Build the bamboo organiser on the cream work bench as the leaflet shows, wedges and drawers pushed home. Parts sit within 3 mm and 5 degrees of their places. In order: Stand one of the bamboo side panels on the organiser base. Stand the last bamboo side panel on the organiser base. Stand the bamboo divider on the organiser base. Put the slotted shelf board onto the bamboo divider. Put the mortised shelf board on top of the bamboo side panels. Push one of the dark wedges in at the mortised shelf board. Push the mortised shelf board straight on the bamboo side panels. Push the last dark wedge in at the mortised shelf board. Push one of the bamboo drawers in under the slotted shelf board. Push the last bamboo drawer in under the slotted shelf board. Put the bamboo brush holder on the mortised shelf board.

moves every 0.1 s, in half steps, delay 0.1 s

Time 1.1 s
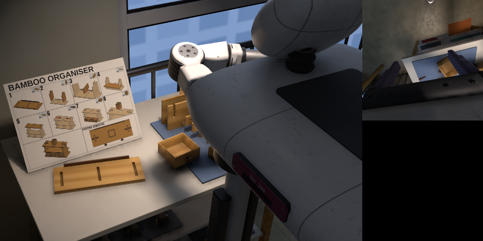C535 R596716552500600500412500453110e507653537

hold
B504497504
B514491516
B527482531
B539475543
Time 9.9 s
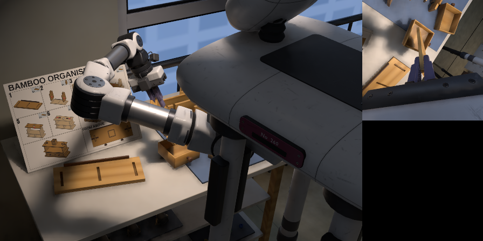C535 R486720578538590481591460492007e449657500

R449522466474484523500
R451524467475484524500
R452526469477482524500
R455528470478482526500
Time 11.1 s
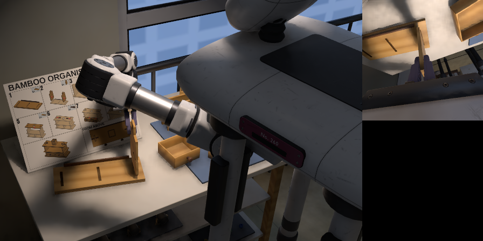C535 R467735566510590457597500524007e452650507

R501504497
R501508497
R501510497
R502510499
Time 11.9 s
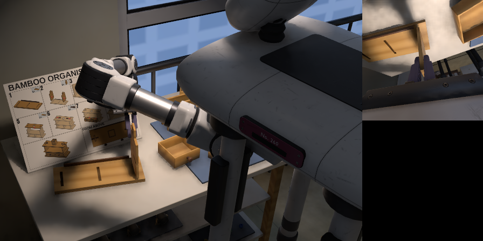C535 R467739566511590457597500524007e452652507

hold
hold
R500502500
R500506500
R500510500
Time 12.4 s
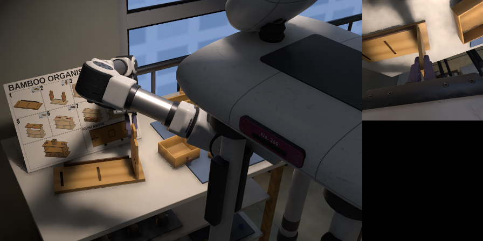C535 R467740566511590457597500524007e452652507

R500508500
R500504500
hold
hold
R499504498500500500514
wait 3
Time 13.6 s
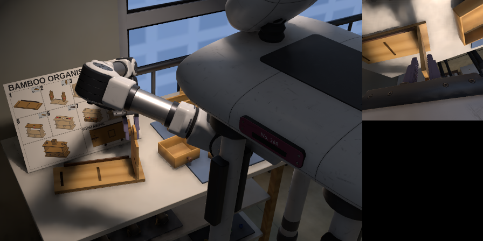C535 R467740566511590457597500524021e451653508

R497466516
R495452521
R494450524
R495460521
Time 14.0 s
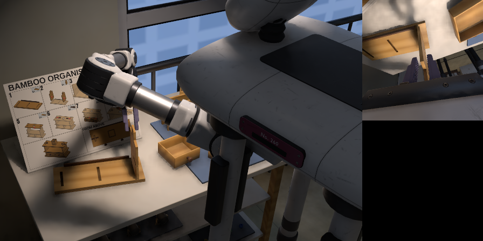C535 R466731570510590457597500524021e453649509

R497474514
R500488504
hold
hold
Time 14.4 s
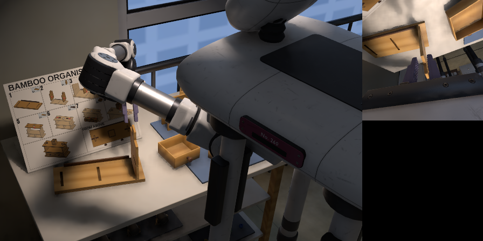C535 R466728571511590457597500524021e454648510

hold
R504490511504486499504
R510480522508472499500
R518478530508466499500
R525482533507464497500e492518495
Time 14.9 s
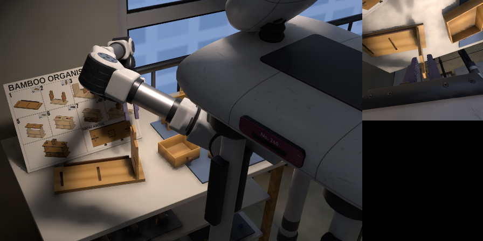C535 R468725575518591463592498540025e454647510

R530490534509464496500e489526493
R532498533509464495500
R536500533506464493500
R536502533506462493500
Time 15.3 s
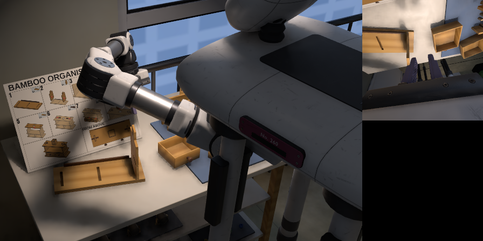C535 R474723582528592473579493561025e452651509

R535506532506462493500
R537506529503464492500
R537508529503464490500
R537510531503464490500
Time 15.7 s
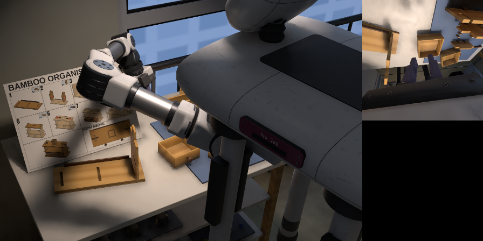C535 R484725589540591487556487582025e452652508

R537510529502464489500
R538510528501464487500
R536512527501464487500
R536512527501464487500
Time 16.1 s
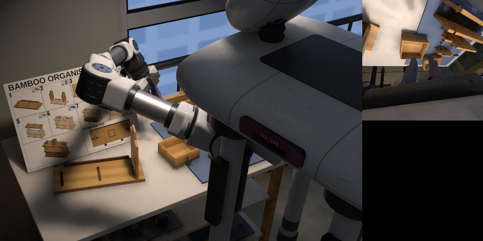C535 R491727595549587498534483593025e451655508

R536512527501464485500
R536512527498466484500
R536512527497466482500
R536514527497468482500
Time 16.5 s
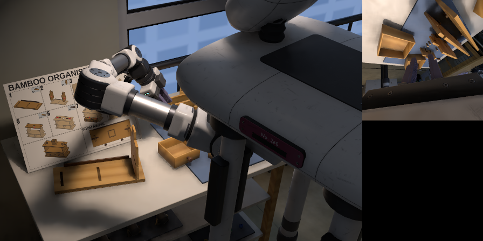C535 R499729600557581511506482598025e450658507

R535514525497468482500
R535514525497468480500
R534514523496468478500
R534516523496470478500
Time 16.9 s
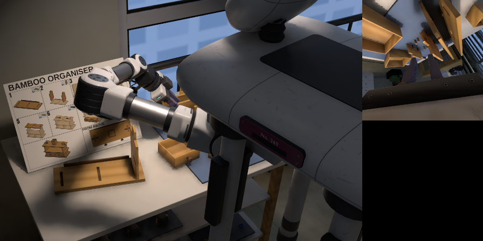C535 R508733606565571526476487596025e449663507

R533516524496470478500
R533516524495472476500
R529516521493474477500
R525516516495478481500
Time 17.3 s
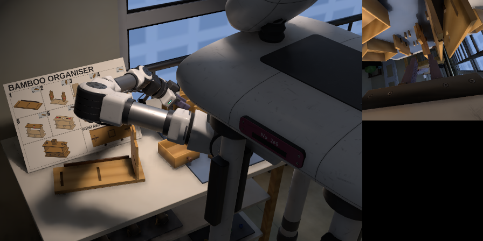C535 R514736611570562536457496590025e448670508

R514508510498488490500
R504502505500496496500
hold
hold
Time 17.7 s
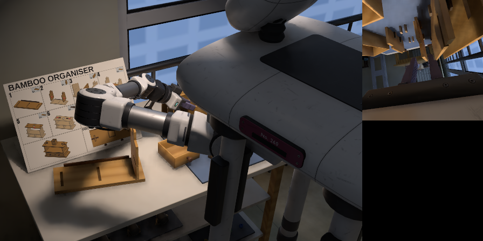C535 R517737613571558540450501587025e448672508

R511508507
R523520515
R533528520
R535530519
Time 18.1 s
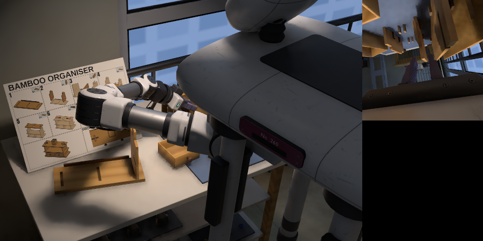C535 R520740615571558540450501587025e449674513

R530526518
R525520514
R514512508
hold
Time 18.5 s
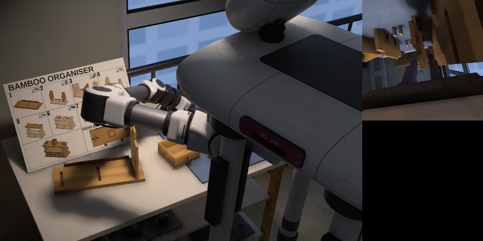C535 R526745618571558540450501587025e451676518

hold
R500500500500500500474
hold
hold
hold
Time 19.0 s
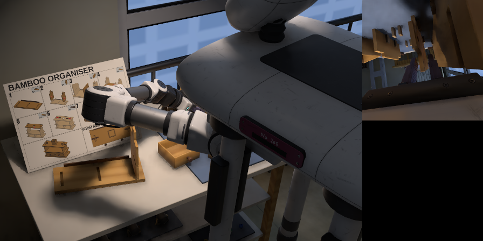C535 R526746618571558540450501587011e451676518

hold
hold
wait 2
R500480500
R500458500
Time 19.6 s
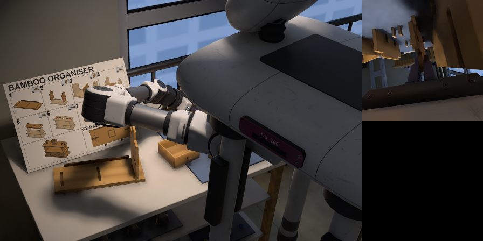C535 R526744618571558540450501587007e451675518

R495438498
R488424492500500500500
R473412485
R457406476498500501500e493456447
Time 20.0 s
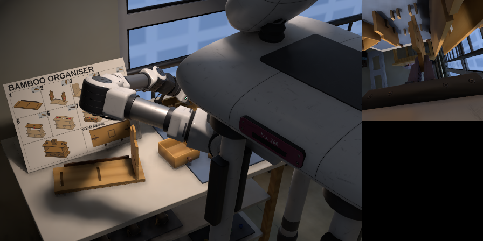C535 R523728617570558540450500587007e450664513

R444414466491498499500e496454444
R436426462482496498500e502446450
R431438460472494500500e509442462
R431448458466492500500e514444474
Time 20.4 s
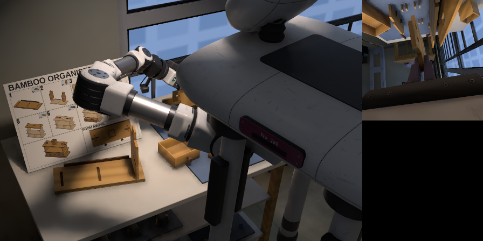C535 R510712609569564535447511584007e451652502

R427456455464492501500e508466476
R425462454462492502500e500492477
R422468452463490503500e497502480
R422470452463488505500e499500485
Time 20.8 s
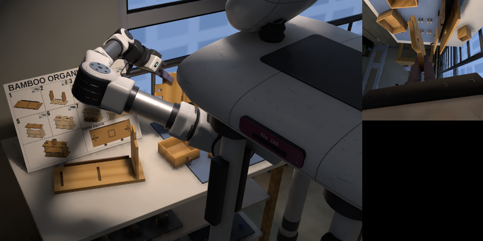C535 R493703599565573521441532575007e451648497

R420474451462488506500e499502485
R417478450462488508500e502492495
R417484450465486509500e502492495
R416486448465486509500e502496499
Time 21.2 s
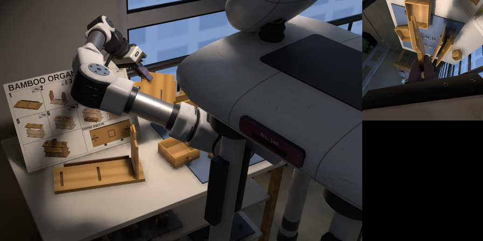C535 R474697587559581505431547556007e452647495

R414490449466486511500e505488507
R414496449464486512500e509480512
R414500449464486513500e509480514
R413502450467484515500
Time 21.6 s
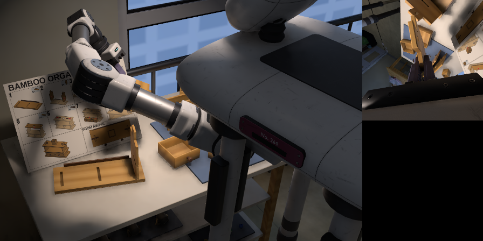C535 R457696578552585491423551538007e453643496

R414508449468484516500
R414514449468484518500
R414520449468486518500
R415528451469486520500
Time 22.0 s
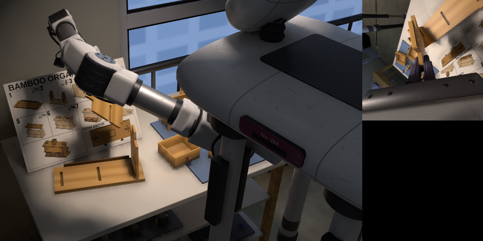C535 R439698567543587477413547517007e454642500

R418536452470484522500
R423544454470484522500
R428556457472484523500
R434566461472484523500
